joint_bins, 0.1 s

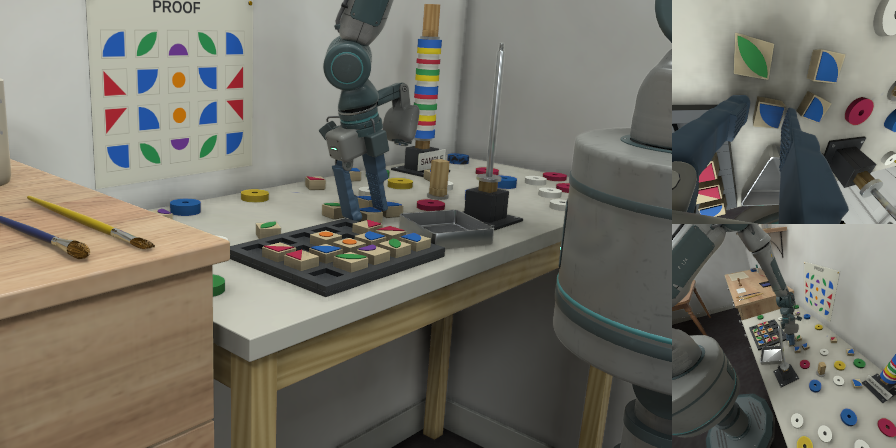R joints -4 50 109 -31 32 -129, 518 -32 32, -9 -28 -96, -31 -91 29, 43. Torso joints 229. Base. Camera -150 1013 348, 56 -78 -28, -80 -59 4

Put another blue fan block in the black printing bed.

128 128 128 128 128 128 121 128 128 128 128
